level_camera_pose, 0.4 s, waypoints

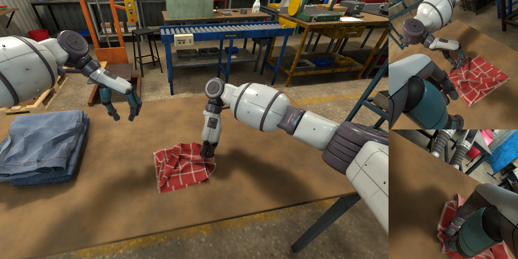R 55 577 518, -14 99 3, -22 0 -98, 0, tips 21 47 154, 30 67 155, 6 62 155. L -254 406 540, 2 99 -16, -100 0 -8, 31, tips 21 -33 153, 30 -83 155, 6 -84 155. Base. Head -12 41. Camera 599, 0 66 75, 100 0 0
R514644379486599503478500402000t500500500i500500500m500500500 L436602385502599484400500492031t500500500i500500500m500500500 B500500500 E500500

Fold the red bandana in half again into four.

R514645380486599503478500402000t503524492i499482494m501491496 L436602385502599484400500492030t500501500m500499500
